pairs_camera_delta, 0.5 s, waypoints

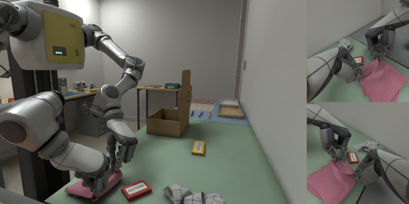R -143 218 456, 1 90 43, 100 1 -6, 0, tips 17 42 133, 18 57 134, 7 48 68, -11 46 60. L -112 198 539, -16 99 -2, -80 -11 59, 0, tips 17 -40 134, 18 -55 136, 7 -48 70, -11 -45 62. Base. Camera 344, 0 -98 -19

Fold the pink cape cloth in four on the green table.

R: position x=-17 y=-21 z=+2 rotation rx=+0.1 ry=+0.0 rz=+0.0 thumb thumb_x=+5 thumb_y=+39 thumb_z=-22 index index_x=+8 index_y=-37 index_z=-23 middle middle_x=+0 middle_y=+0 middle_z=+0 ring ring_x=+0 ring_y=-1 ring_z=+1 | L: position x=-17 y=-21 z=+2 rotation rx=+0.1 ry=+0.1 rz=+0.2 thumb thumb_x=+6 thumb_y=-44 thumb_z=-26 index index_x=+9 index_y=+43 index_z=-28 middle middle_x=+0 middle_y=-1 middle_z=-3 ring ring_x=+0 ring_y=-2 ring_z=-2 | base forward=+0 left=+0 turn_left=+0.0
